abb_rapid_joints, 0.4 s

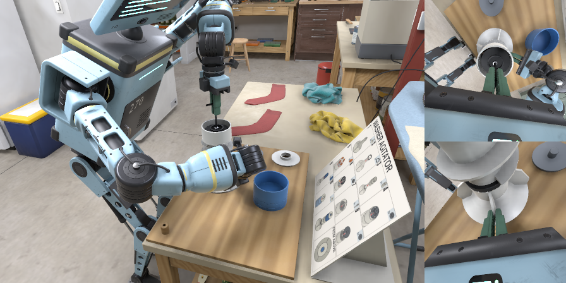R joints 88 34 -73 79 -71 88 -93, 472 -126 820, -46 48 -75, 72 69 0, 5. L joints 153 0 -111 92 -53 72 126, 418 -67 1040, 1 0 -100, 72 -69 1, 6. Torso joints 407. Camera 698 -890 1443, -29 81 -51, 95 31 -5
T_ROB_R: MoveAbsJ [88.2,33.8,-72.9,79.4,-71.1,87.8,-93.2], vmax, fine, tool0;
T_ROB_R: g_MoveTo 4.8;
T_ROB_L: MoveAbsJ [152.7,-0.3,-110.8,92.1,-53.0,71.5,125.7], vmax, fine, tool0;
T_ROB_L: g_MoveTo 5.5;
Set_torso [407.1];

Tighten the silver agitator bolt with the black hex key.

T_ROB_R: MoveAbsJ [88.2,33.7,-73.0,79.2,-71.1,88.0,-93.4], vmax, fine, tool0;
T_ROB_R: g_MoveTo 0.0;
T_ROB_L: MoveAbsJ [151.1,0.1,-109.3,92.0,-54.6,72.8,117.3], vmax, fine, tool0;
T_ROB_L: g_MoveTo 0.0;
